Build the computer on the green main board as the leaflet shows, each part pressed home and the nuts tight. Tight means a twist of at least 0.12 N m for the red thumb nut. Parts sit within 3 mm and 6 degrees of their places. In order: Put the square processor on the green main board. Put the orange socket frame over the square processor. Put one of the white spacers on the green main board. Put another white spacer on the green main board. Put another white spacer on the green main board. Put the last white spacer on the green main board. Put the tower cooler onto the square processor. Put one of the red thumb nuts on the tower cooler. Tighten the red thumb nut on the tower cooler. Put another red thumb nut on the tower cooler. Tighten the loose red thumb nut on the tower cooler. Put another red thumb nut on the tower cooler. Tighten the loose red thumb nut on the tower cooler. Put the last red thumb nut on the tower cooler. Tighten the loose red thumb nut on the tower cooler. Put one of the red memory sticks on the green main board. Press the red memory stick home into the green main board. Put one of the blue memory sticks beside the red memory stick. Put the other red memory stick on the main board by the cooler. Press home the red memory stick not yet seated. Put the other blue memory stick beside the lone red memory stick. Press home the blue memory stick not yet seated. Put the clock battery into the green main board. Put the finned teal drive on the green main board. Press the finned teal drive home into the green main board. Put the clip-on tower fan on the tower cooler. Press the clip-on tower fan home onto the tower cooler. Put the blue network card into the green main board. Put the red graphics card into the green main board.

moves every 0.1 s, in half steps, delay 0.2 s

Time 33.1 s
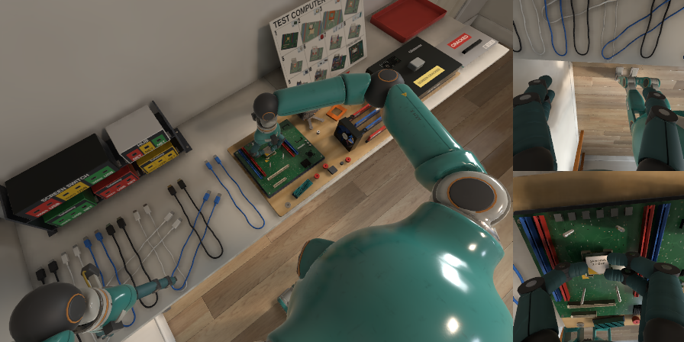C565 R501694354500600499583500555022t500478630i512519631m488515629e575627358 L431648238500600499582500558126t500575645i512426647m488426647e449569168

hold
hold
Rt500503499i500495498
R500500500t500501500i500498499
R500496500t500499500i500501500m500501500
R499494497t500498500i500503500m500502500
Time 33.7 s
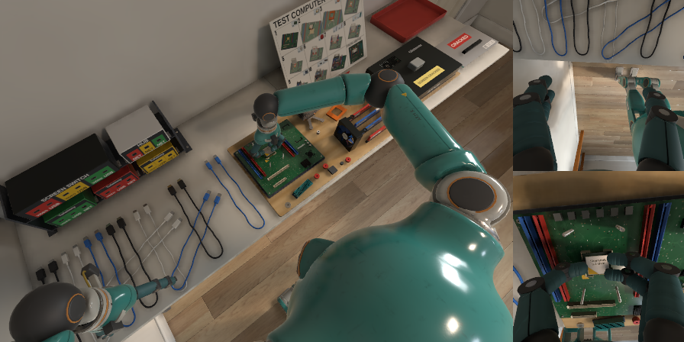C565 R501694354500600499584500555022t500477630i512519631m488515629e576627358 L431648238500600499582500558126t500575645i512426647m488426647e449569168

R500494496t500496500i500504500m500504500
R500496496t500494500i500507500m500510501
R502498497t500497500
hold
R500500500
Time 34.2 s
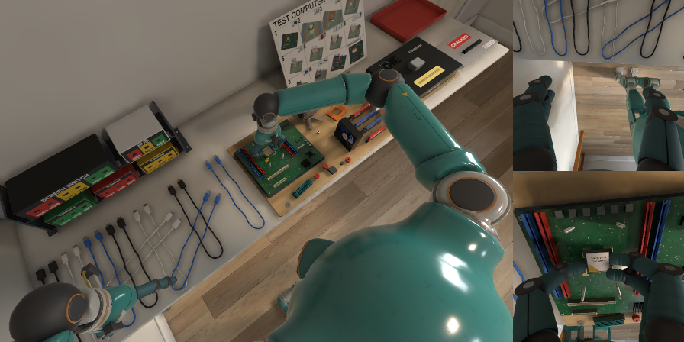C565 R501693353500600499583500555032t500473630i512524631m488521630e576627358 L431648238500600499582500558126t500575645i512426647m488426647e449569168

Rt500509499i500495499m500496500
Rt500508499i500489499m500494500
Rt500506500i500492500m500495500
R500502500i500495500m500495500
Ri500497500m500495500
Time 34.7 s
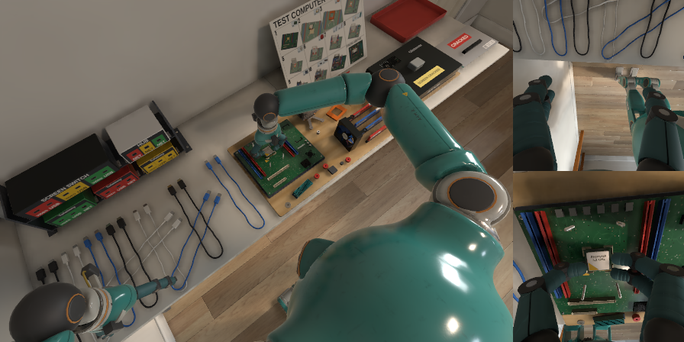C565 R501693353500600499583500555024t500479629i512520631m488521630e576627358 L431648238500600499582500558126t500575645i512426647m488426647e449569168

Rt500501500i500497500
Rt500503500
Rt500501499i500499499
Rt500506497i500495498m500495498
Rt500501499i500498499m500499499
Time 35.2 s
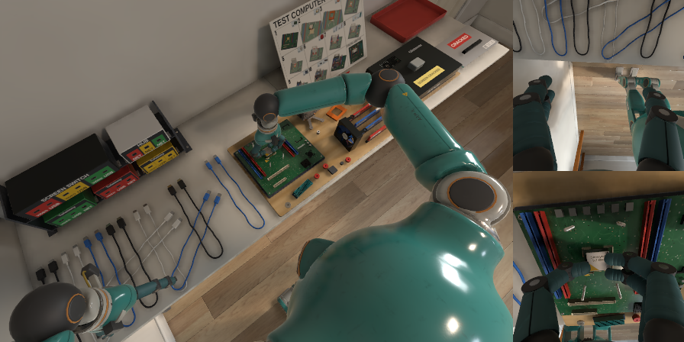C565 R501693353500600499583500555017t500481630i512515631m488515630e576627358 L431648238500600499582500558126t500575645i512426647m488426647e449569168

Rt500505498i500496498m500496498
Rt500500501i500502501m500502501
hold
Rt500498502
R500502500
R500508500
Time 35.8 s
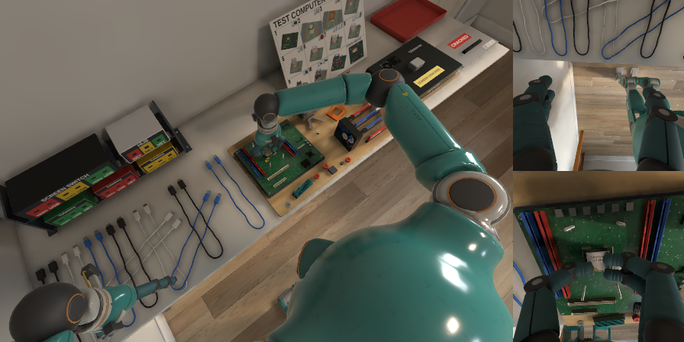C565 R501693353500600499583500555013t500485629i512514630m488514630e576627358 L431648238500600499582500558126t500575645i512426647m488426647e449569168

R500516500
R500512500
R502512501500500500500i500501501
hold
Ri500501502m500500501
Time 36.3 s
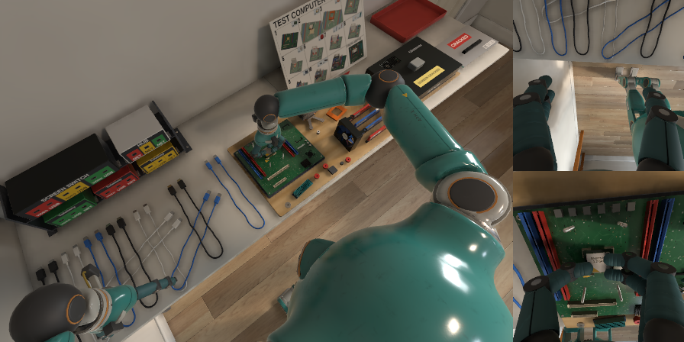C565 R501694353499600500583501555013t500484629i512514629m488515630e576627358 L431648238500600499582500558126t500575645i512426647m488426647e449569168

hold
Rt500499502
Ri500502503
R503510499m500501501
R504510498
R505510496t500499502i500502503m500501501
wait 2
R503510499i500503503m500501501
R502510501
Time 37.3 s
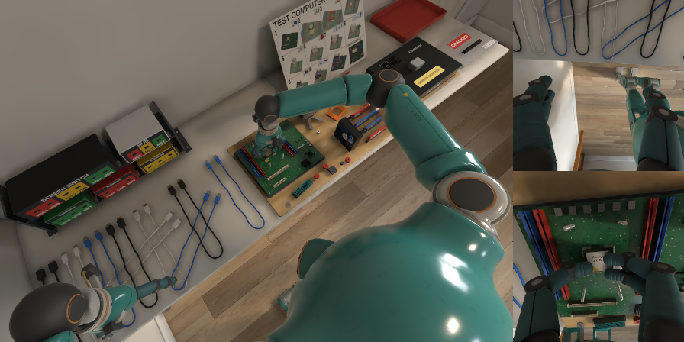C565 R502694353499600500583501555013t500484629i512514630m488515631e576627358 L431648238500600499582500558126t500575645i512426647m488426647e449569168

R501510503
Rt500498502
Ri500504503
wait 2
R501514503
R501518503
R502518501t500497502i500505504
R503518499
R504518498
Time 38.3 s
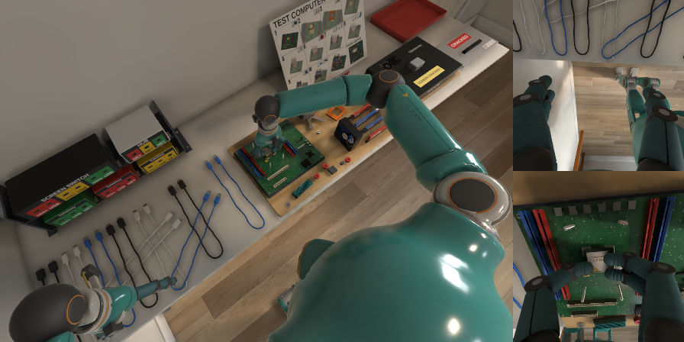C565 R501694353499600500583501555013t500485629i512514630m488515631e576627358 L431648237500600499582500558126t500575645i512426647m488426647e449569168

R505516496
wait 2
Ri500505505
R502514501
R501512503i500506505
R501510503
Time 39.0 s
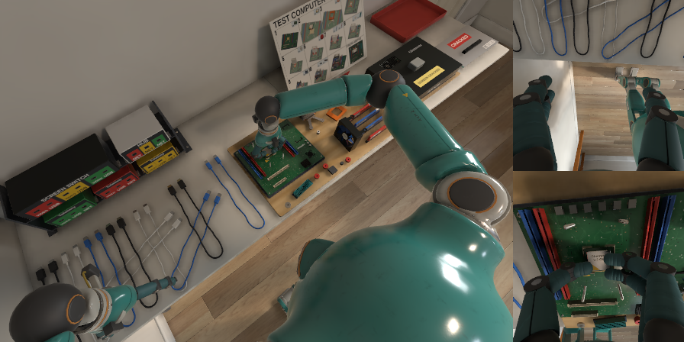C565 R502694352499600500583501555014t500484629i512514630m488515631e576627358 L431648238500600499582500558126t500575645i512426647m488426647e449569168

hold
hold
R502510504
Rt500498502m500499499
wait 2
Rt500499501
R501514503
R501518503
R502518504
R505518503t500500501i500505504
R506518502
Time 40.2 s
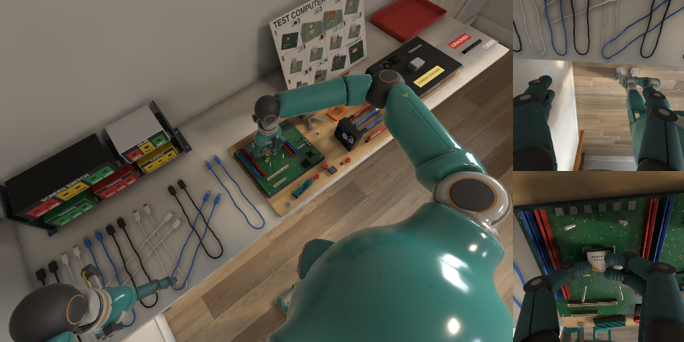C565 R501694353499600500583501555015t500483630i512516631m488515630e576627358 L431648237500600499582500558126t500575645i512426647m488426647e449569168

R507518500
R508518498t500500501
hold
R507516500
R504514500
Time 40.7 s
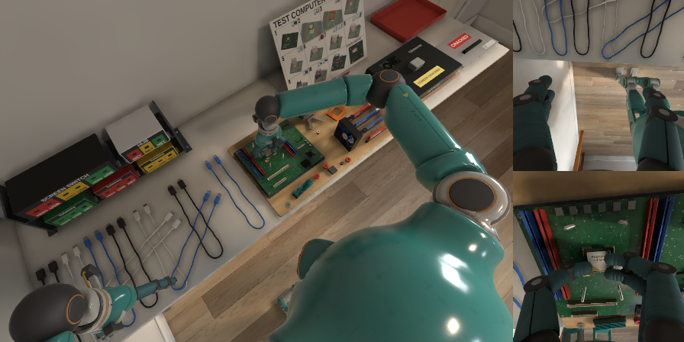C565 R502694353499600501583501555014t500484630i512515630m488515630e577628358 L431648238500600499582500558126t500575645i512426647m488426647e449569168

R502512504
R501510503
R500510504
hold
R501510503
hold
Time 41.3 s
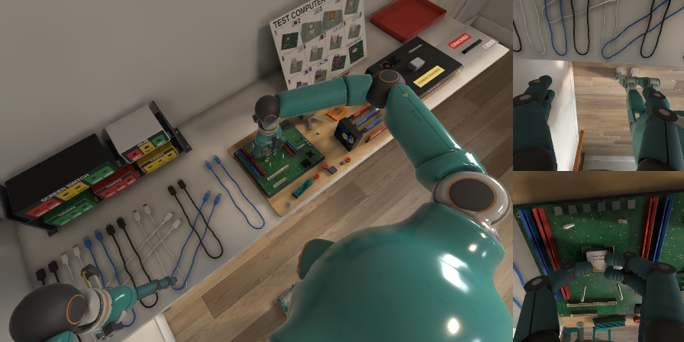C565 R502694353499600500583501555014t500484630i512515630m488515630e576628358 L431648238500600499582500558126t500575645i512426647m488426647e449569168

hold
Rt500499500i500504504
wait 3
R502508501
R502506501498498499500
R501502503498482499500t500501500
R501498506498458499500
R501496506498428499500
R501498503498406499500t500496500i500507502m500504500e497488501
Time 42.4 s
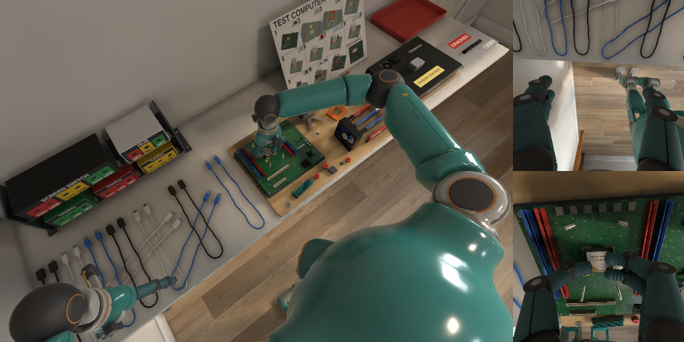C565 R502694353500600500578500563015t500484630i512516632m488515630e576627358 L431648238500600499582500558126t500575645i512426647m488426647e449569168

R500500500498396499500t500491500i500511500m500509500
R500500500500392500500i500511499
R500502500500390500500i500504498
R499502502500392500500i500501498
R500506500500410500500i500497498e500496500
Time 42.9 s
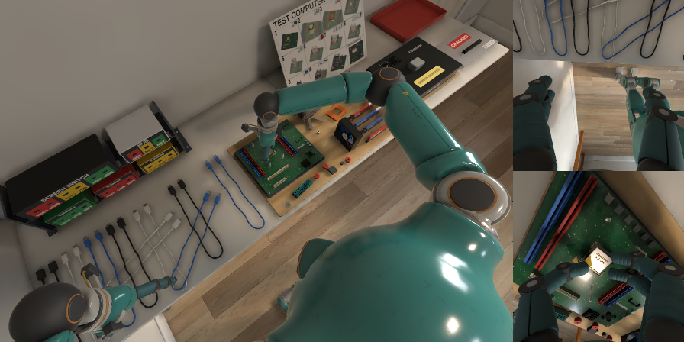C565 R502693353500600499500501600031t500476630i512526633m488522630e576626358 L431648238500600499582500558126t500575645i512426647m488426647e449569168

R500508500500434500500
R500508500500464500500i500498499
R500508500
R500506500i500499500
R500504500
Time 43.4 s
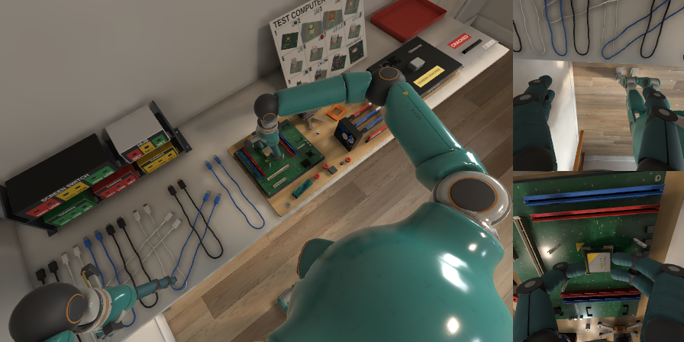C565 R502695353500600499442501582032t500475630i512524631m488524630e576626358 L431648238500600499582500558126t500575645i512426647m488426647e449569168

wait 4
Rm500500501
hold
hold
R501502498
R501500498
hold
hold
R500500500t500504500i500496500m500496500
Rt500505500i500495500m500495500
Ri500495500m500498500
Rt500499499i500500499
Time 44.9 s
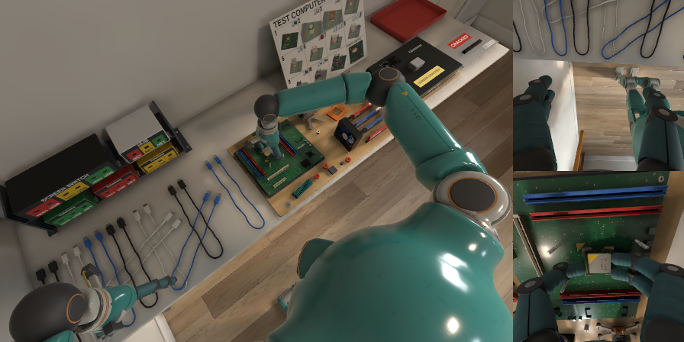C565 R502695353500600499443501582029t500477630i512522631m488522631e576626358 L431648238500600499582500558126t500575645i512426647m488426647e449569168

Rt500499499i500499499m500499499
hold
Rt500501500i500498500m500497499
Rt500501500
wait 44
R501502498
hold
hold
hold
hold
hold
hold
hold
hold
hold
R502500497
hold
hold
Ri500498499
hold
R502502497
hold
R502504497
hold
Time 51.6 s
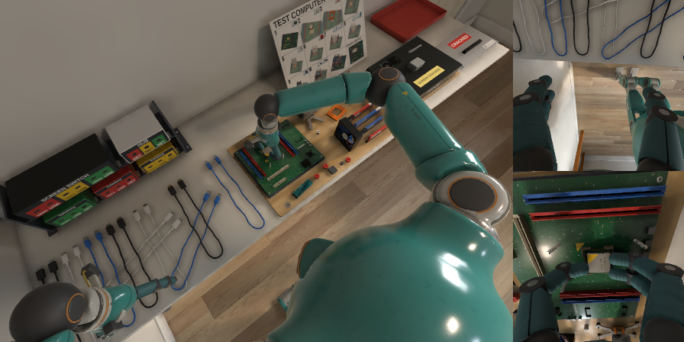C565 R502695354500600500443500582025t500479629i512521630m488521631e576626358 L431648238500600499582500558126t500575645i512426647m488426647e449569168

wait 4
R500504496503500502500t500501499i500497499m500497499
R500504496507500504500t500502499
R502504497507500507500
R502504497507500507500t500501500
R502504497505500503500
R501504498
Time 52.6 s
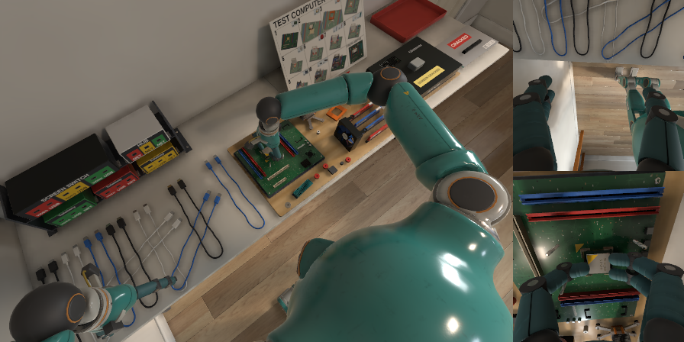C565 R501695354496600504443494582023t500480628i512521630m488521630e578626358 L431648238500600499582500558126t500575645i512426647m488426647e449569168

hold
R500504500
Rm500497499
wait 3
R500500500
hold
Ri500497499m500497499
Rt500501500m500497499
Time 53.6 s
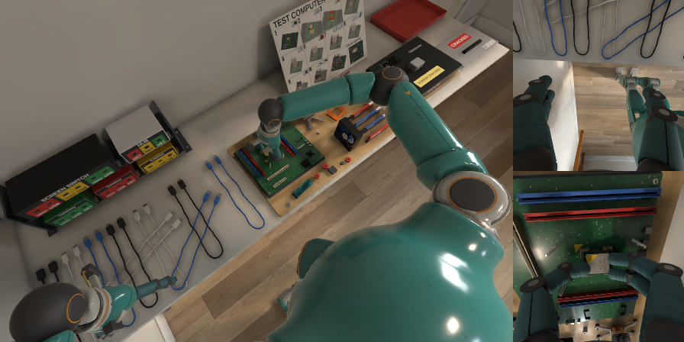C565 R501695354495600506443492582022t500481628i512520630m488520630e578626358 L431648238500600499582500558126t500575645i512426647m488426647e449569168

R500500500
Rm500497499
hold
Ri500497499m500497499
hold
R501502498t500499501i500499500m500499500
Rt500496502i500502500m500502500
R502504497t500494502i500504500m500504500
R501504498t500494502i500504500m500504500
Rt500494502
Rm500501500
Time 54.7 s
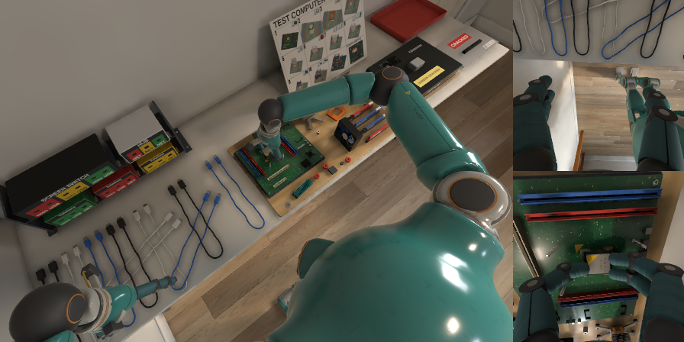C565 R501695353495600506443492582025t500479628i512522630m488522631e578626358 L431648238500600499582500558126t500575645i512426647m488426647e449569168

Rt500498501
hold
Rt500501500
Rt500507499i500495500m500495500
hold
Rt500501499i500498500m500500501
Rt500501498i500500499m500499499
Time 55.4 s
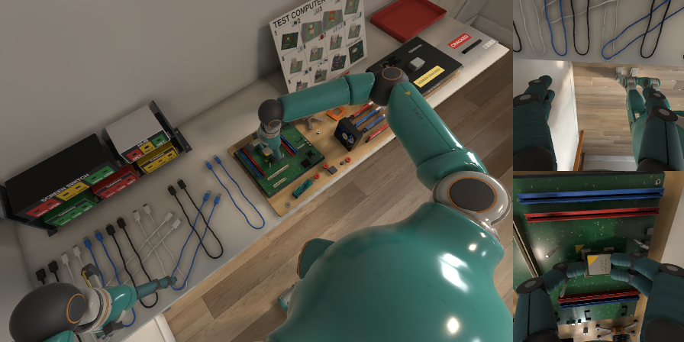C565 R501695354495600506443492582028t500476630i512522631m488522631e578626358 L431648238500600499582500558126t500575645i512426647m488426647e449569168

Rt500503498i500499499m500498499
hold
Ri500498500
Rt500504499m500497499
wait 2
R500500500498500499500
R500498500497500498500
R500498500495500497500i500497499
R500496500495500497500
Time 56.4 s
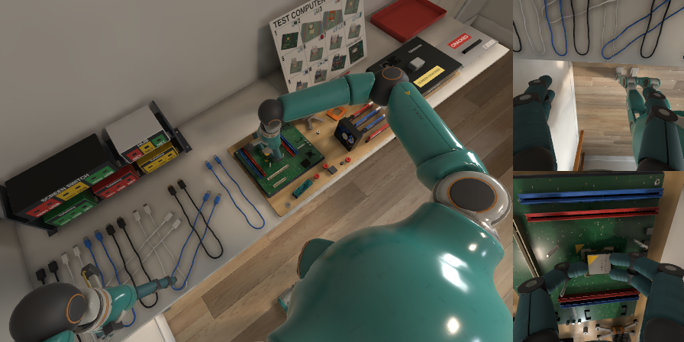C565 R501695354496600505443493582025t500479629i512521630m488521630e577626358 L431648238500600499582500558126t500575645i512426647m488426647e449569168

R500496500497502498500t500502499m500497499
R501496498497502498500
hold
R502500497i500497499
R502500497t500501500m500497499
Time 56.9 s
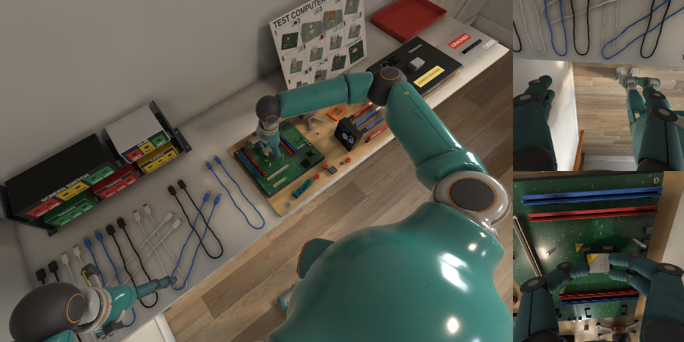C565 R501694354498600502443498582023t500481628i512521630m488521630e577626358 L431648238500600499582500558126t500575645i512426647m488426647e449569168

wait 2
R500500500
hold
Ri500497499m500497499
hold
Rt500501500m500497499
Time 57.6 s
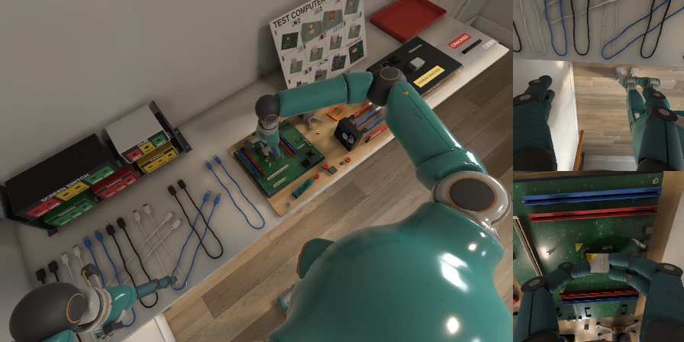C565 R501694354498600501443498582021t500482628i512520630m488520630e576626358 L431648238500600499582500558126t500575645i512426647m488426647e449569168

hold
Ri500497499
Rm500497499
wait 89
Rt500498500i500499500m500499500
R501502498t500495501i500502500m500502500
Rt500494501i500504500m500503500
Rm500503500
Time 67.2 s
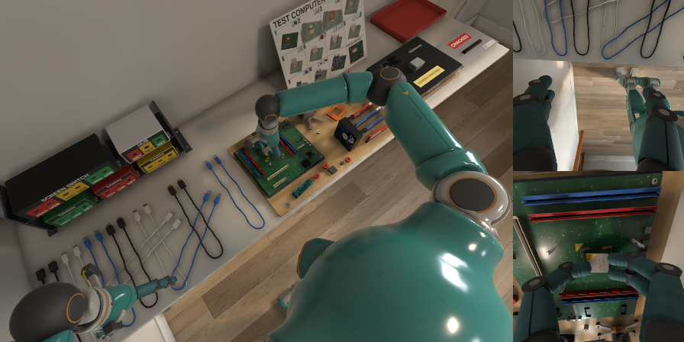C565 R501694354498600501443498582022t500481628i512520630m488520630e576626358 L431648238500600499582500558126t500575645i512426647m488426647e449569168

hold
hold
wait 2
R501500498502498501500
R501502498503498502500
hold
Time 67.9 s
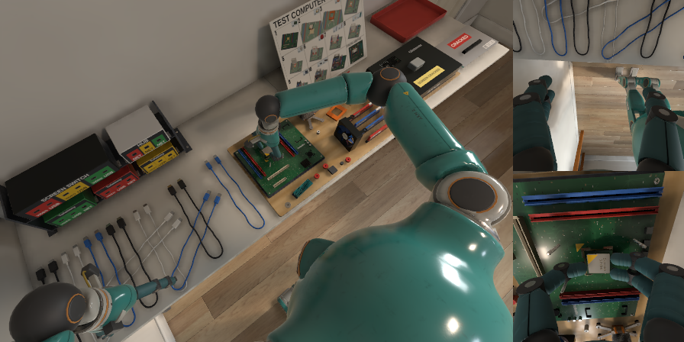C565 R501694354498600502443497582030t500476629i512523630m488523630e577626358 L431648238500600499582500558126t500575645i512426647m488426647e449569168

R500502500
hold
R500502500
hold
hold
hold
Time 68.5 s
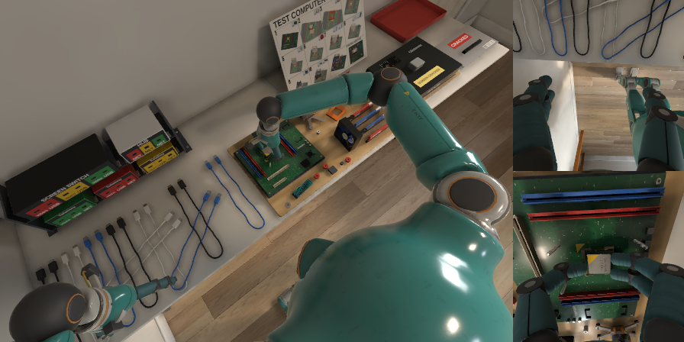C565 R501695353497600503443496582030t500476629i512523630m488523630e577626358 L431648238500600499582500558126t500575645i512426647m488426647e449569168

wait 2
R497500501
R496500502
R499500502503500502500
R500502500504502505500
R500502500504502505500
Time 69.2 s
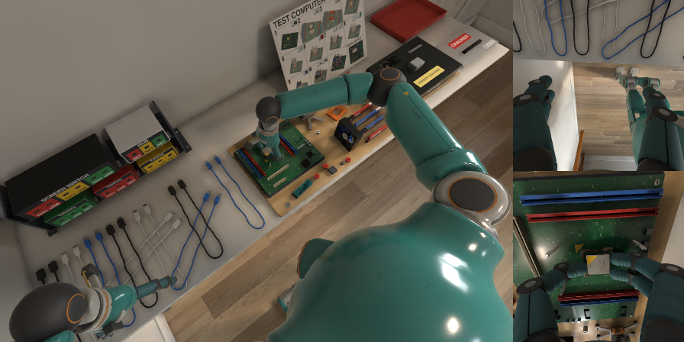C565 R501695354497600504443495582030t500476629i512523630m488523630e577626358 L431648238500600499582500558126t500575645i512426647m488426647e449569168

hold
hold
Rt500505500i500496500m500496500
Rt500506500
Ri500495500m500495500
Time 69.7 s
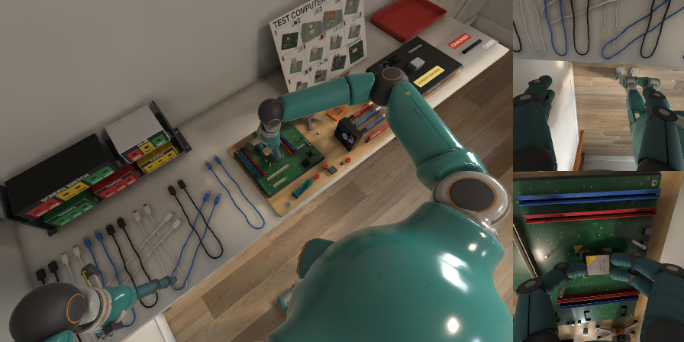C565 R501695354495600506443492582028t500477629i512523630m488522630e578626358 L431648238500600499582500558126t500575645i512426647m488426647e449569168

Rt500499500i500500501m500500501
Rt500501498i500499499m500499499
Rt500503498i500498499m500498499
hold
Ri500498499m500498499
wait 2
R500500500
R500498500498500499500
R500498500497498498500
R499498502497498498500
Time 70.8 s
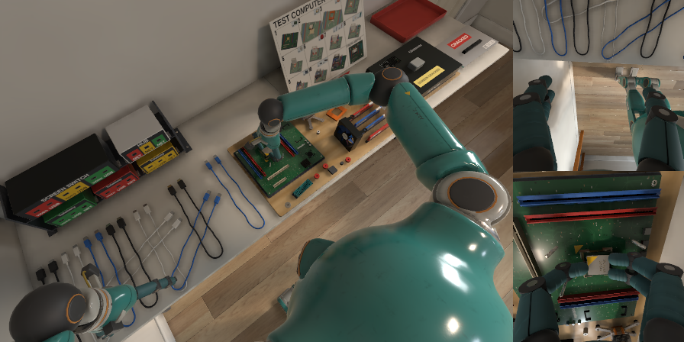C565 R501695354495600505444493582025t500478629i512520630m488520630e578626358 L431648238500600499582500558126t500575645i512426647m488426647e449569168

R499496502497498498500
R500496500495498497500m500497499
R500496500495498497500t500504498
R500498500497498498500i500498499
R501500498i500498500
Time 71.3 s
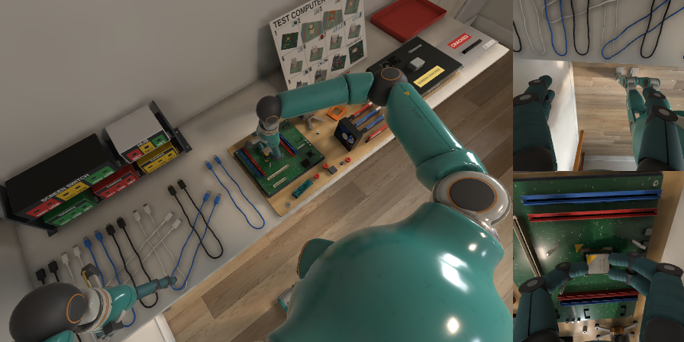C565 R501694354497600501442497581023t500480629i512519630m488519630e577626358 L431648238500600499582500558126t500575645i512426647m488426647e449569168

Rt500498501i500501501m500500501
Rt500502502i500497501m500496501
Rt500503501i500496501
R500500500t500504501m500495501
Rt500504500i500495500m500495500
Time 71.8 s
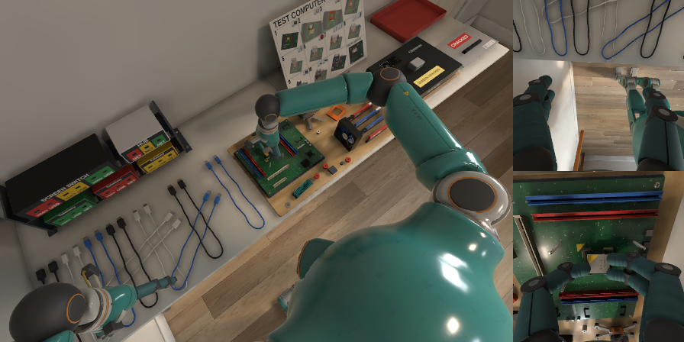C565 R501694353498600500441498581018t500482629i512517630m488516630e576626358 L431648238500600499582500558126t500575645i512426647m488426647e449569168

Rt500503500i500495500m500495500
Rt500503500i500495500m500495500
Rt500503500i500495500m500495500
Rt500504500i500495500m500495500
Rt500504500i500495500m500496500
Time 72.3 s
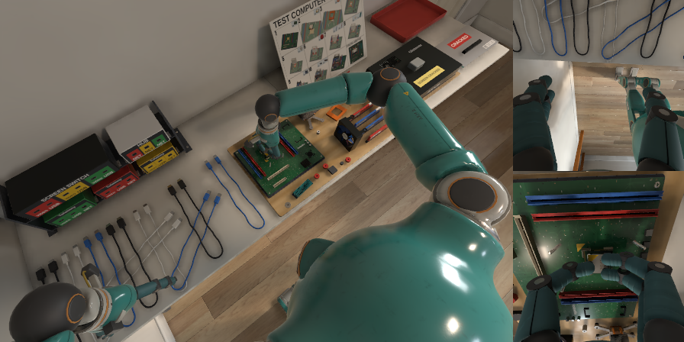C565 R501694353498600500441498581006t500487630i512510631m488509631e576626358 L431648238500600499582500558126t500575645i512426647m488426647e449569168

R500500500503502502500t500491500i500510500m500512500
R502498501508504505500t500486501i500516500m500517500
R502498501510504504500
Rt500493500
R498502499
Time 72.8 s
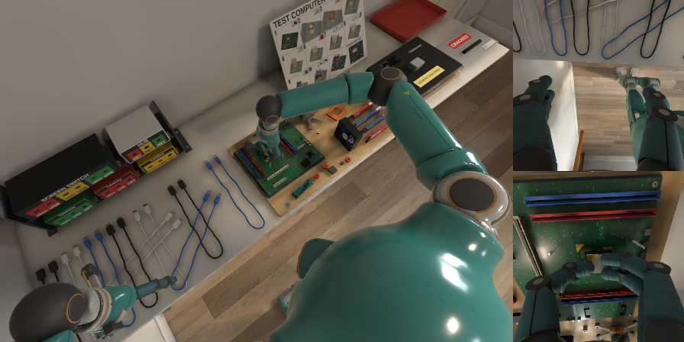C565 R501694354496600504443494582020t500480630i512517631m488517631e578625358 L431648238500600499582500558126t500575645i512426647m488426647e449569168

R500504500t500499499
R500506500
R500506500
hold
hold
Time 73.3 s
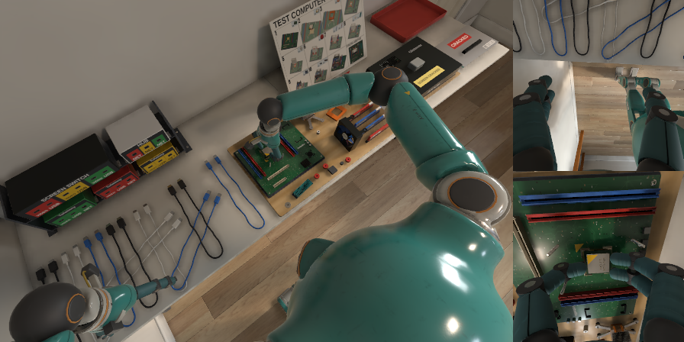C565 R501694354496600506443493582030t500476629i512523631m488522631e577626358 L431648238500600499582500558126t500575645i512426647m488426647e449569168

Rt500505500i500496500m500495500
Rt500506500i500495500
Ri500495500m500495500
Rt500500499i500500499m500499499
Rt500502498i500498498m500498498
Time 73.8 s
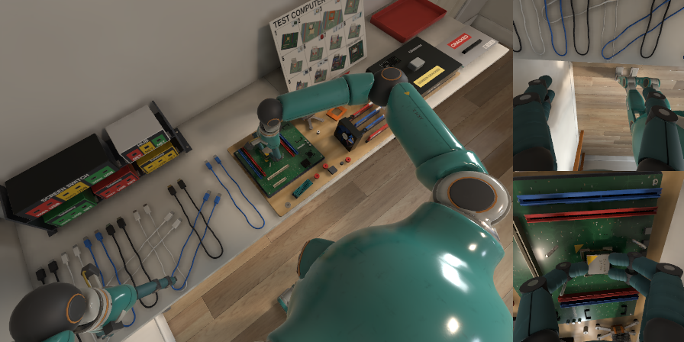C565 R501695354496600506443493582025t500478630i512520631m488520632e577626358 L431648238500600499582500558126t500575645i512426647m488426647e449569168

Rt500503498m500497498
R500502500i500497499
hold
hold
R499500502
hold
hold
R498500503
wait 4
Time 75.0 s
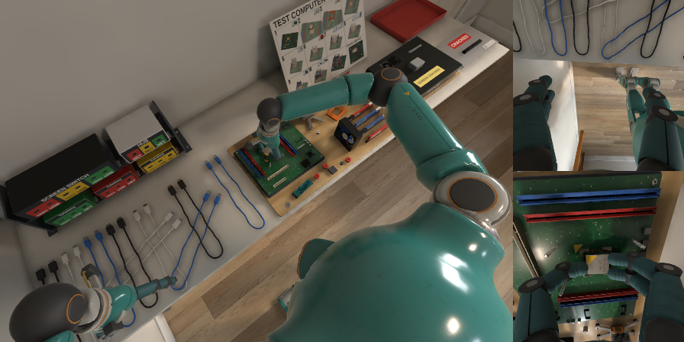C565 R501695354496600505443493582025t500478630i512520630m488519631e577626358 L431648238500600499582500558126t500575645i512426647m488426647e449569168

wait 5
R499502502
R500502500
R501502498
R502502497
R503502495
R503502495
R503502495
R504502493500498500500m500496499
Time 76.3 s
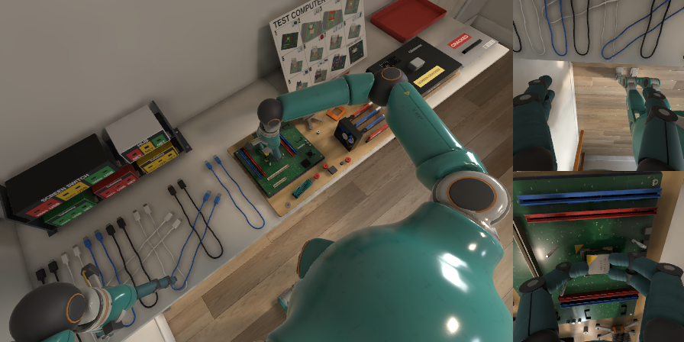C565 R501695354496600506443493582025t500479629i512521631m488521631e578626358 L431648238500600499582500558126t500575645i512426647m488426647e449569168

R504502493500492500500
R503502495498486499500
R502502497498488499500m500495498
R502502497500498500500
R502502497500514500500
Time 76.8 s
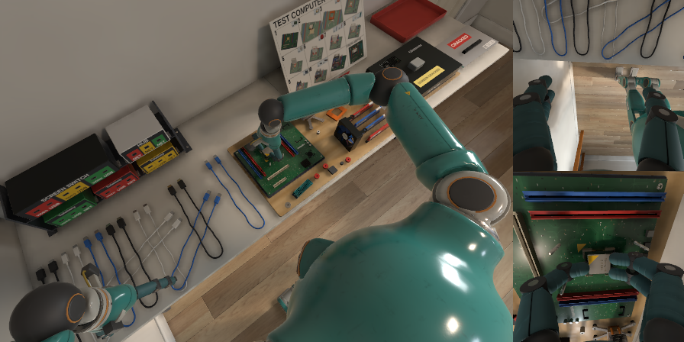C565 R501695353495600505438493578025t500479629i512522631m488521631e578626358 L431648238500600499582500558126t500575645i512426647m488426647e449569168

R502502497498526499500
R502502497498522499500
R502502497500508500500
R504502498500494500500
R504502498500486500500
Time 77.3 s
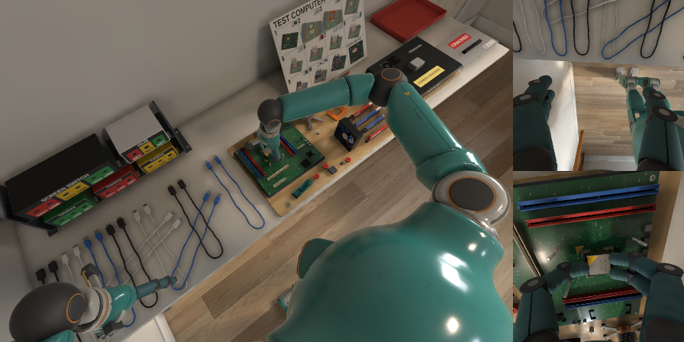C565 R501695353496600506449493586025t500479629i512521631m488522631e578627358 L431648238500600499582500558126t500575645i512426647m488426647e449569168

hold
hold
hold
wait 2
R501502498495498497500
R500502500492496495500
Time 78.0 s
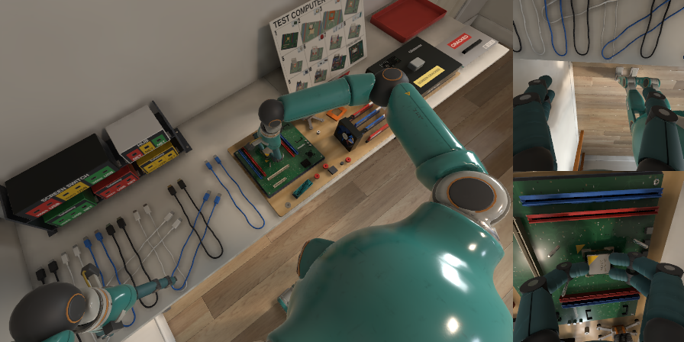C565 R501695353495600506444492582025t500479629i512521631m488521631e578627358 L431648238500600499582500558126t500575645i512426647m488426647e449569168

R500502500491496492500
R500502500493498493500
R500504500495500497500
hold
R500504500
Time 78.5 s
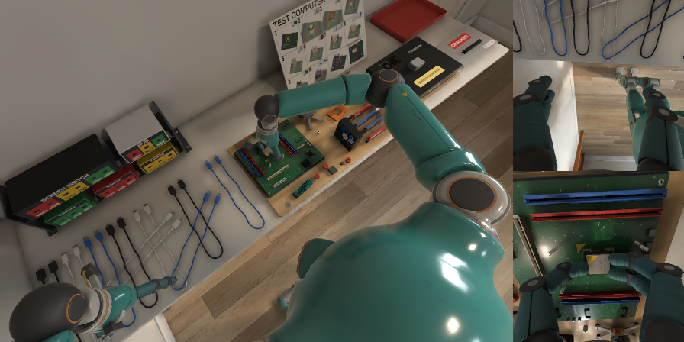C565 R501695353500600499442500581025t500478630i512520630m488520630e576627358 L431648238500600499582500558126t500575645i512426647m488426647e449569168

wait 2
R500502500t500502499i500499500m500498500
R500500500t500501500i500500501m500500501
R499496502t500498500i500502500m500502500
R499494502t500497500i500503500m500503500
R500492500
R500492500m500502500
hold
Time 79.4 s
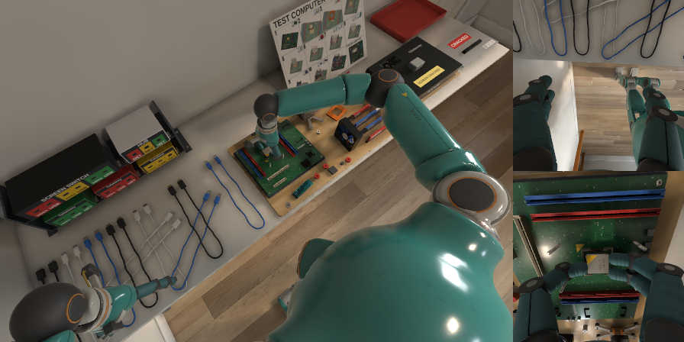C565 R501694353500600499442501581029t500476630i512522630m488522631e576627358 L431648238500600499582500558126t500575645i512426647m488426647e449569168

hold
Rt500506500i500496500m500496500
Ri500495500m500495500
Rt500506500i500495500m500495500
Ri500495500m500495500
